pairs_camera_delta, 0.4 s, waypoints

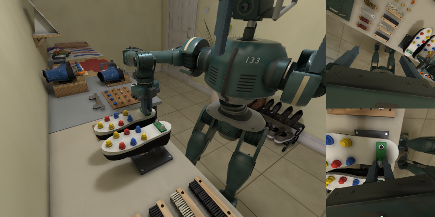R -68 8 672, 0 86 52, 67 -38 63, 16. L 135 -77 217, -1 86 52, -74 -35 58, 110. Base. Camera 527, 1 -86 -52

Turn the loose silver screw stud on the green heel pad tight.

R: rotation rx=+0.0 ry=+0.1 rz=-0.2 grip=+10 | L: position x=+0 y=+1 z=+0 | base forward=+0 left=+0 turn_left=+0.0
